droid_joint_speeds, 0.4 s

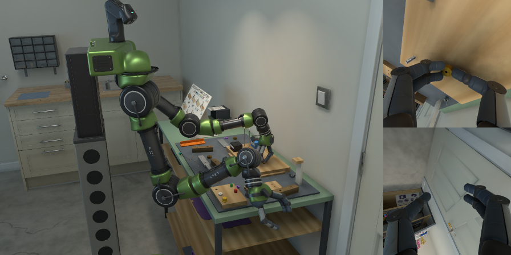R joints 26 6 117 -32 -106 -53, 508 -497 79, 60 -31 -74, 77 49 41, 63, tips 0 -41 145, 12 40 146, -12 40 146. L joints -18 42 60 -12 -81 -130, 693 -6 38, -18 -27 -95, 85 44 -29, 11, tips 0 15 129, 12 -12 131, -12 -13 131. Torso joints 585. Base. Camera -30 -1375 778, 24 91 -34, 96 -26 -3

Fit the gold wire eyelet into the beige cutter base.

[0.00, 0.00, 0.00, 0.00, 0.00, 0.00, 0.50, 0.000, 0.000, 0.000, 0.000, 0.000, 0.000, 0.000, 0.000, 0.000, 0.00, 0.01, 0.00, 0.00, -0.01, 0.00, 0.93, 0.000, 0.005, 0.003, 0.000, -0.005, 0.003, 0.000, -0.007, 0.005, 0.000, 0.000, 0.000, 0.000]
